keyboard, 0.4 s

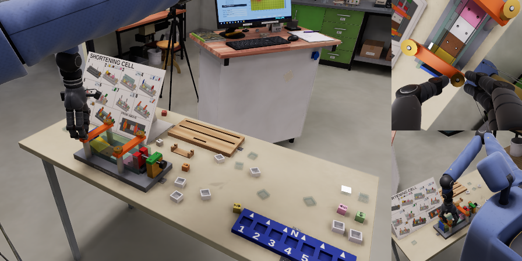R -404 588 923, 0 100 -3, 1 -3 -100, 32, tips 0 -28 176, 15 26 178, -15 26 178. Base. Camera 727, 1 53 85, 100 -2 0

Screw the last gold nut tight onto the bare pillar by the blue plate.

> a1 s1 q42
